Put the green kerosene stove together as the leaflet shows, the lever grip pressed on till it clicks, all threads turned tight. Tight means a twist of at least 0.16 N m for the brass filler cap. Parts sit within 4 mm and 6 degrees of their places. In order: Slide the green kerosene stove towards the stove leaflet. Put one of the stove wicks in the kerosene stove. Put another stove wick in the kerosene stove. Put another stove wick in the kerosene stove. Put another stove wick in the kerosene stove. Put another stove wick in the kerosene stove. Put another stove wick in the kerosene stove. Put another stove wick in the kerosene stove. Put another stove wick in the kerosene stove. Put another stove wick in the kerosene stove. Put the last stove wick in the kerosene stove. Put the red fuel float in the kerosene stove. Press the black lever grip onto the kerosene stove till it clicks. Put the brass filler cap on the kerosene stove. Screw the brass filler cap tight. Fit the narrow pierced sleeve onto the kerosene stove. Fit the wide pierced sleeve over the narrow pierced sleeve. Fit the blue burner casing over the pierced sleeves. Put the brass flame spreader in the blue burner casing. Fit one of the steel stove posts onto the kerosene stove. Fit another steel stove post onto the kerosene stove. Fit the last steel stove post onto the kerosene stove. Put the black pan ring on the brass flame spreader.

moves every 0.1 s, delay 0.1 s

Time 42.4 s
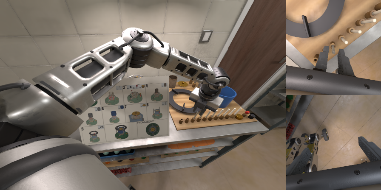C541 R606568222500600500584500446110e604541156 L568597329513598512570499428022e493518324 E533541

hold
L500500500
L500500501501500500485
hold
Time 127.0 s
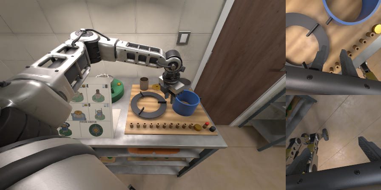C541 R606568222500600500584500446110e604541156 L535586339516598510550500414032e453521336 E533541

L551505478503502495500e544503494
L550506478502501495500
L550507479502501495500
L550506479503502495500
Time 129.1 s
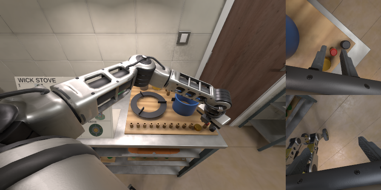C541 R606568222500600500584500446110e604541156 L581607319531594516546500411032e496535323 E533541

hold
hold
L500498500
L500487500500500500496
L498474501
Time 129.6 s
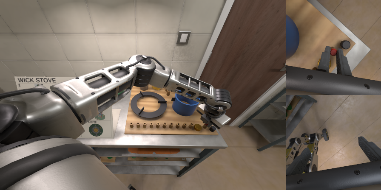C541 R606568222500600500584500446110e604541156 L581607319531594516546500411015e496535323 E533541

L492462505
L485456509500499500500e481472511
L474460514500496500500e475471513
L467469518499493500500
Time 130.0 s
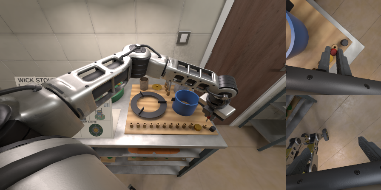C541 R606568222500600500584500446110e604541156 L577593321531594516546500411015e491526326 E533541

L462478521499488501500
L459483523500483501500
L456487525500481501500
L453489527500481500500
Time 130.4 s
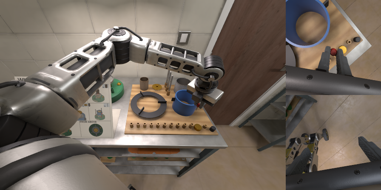C541 R606568222500600500584500446110e604541156 L562582329527594521560500420015e477518331 E533541

L451492528500482500500
L450493527500483500500
L450494527500484501500e458494502
L450494527500484501500
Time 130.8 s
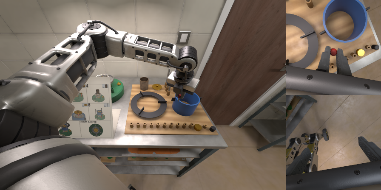C541 R606568222500600500584500446110e604541156 L541578341522594527579499439015e458516335 E533541

L451495527500484501500
L451495527500484500500
L450494527500484500500
L450494527500484501500
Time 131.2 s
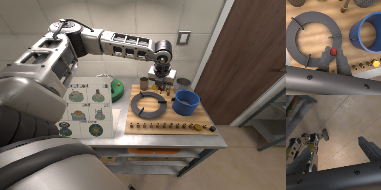C541 R606568222500600500584500446110e604541156 L520576352514594531591499460015e440515334 E533541

L450494527500484501500e466502490
L450494527500484500500e467501488
L450494527500484500500
L450494527500484500500
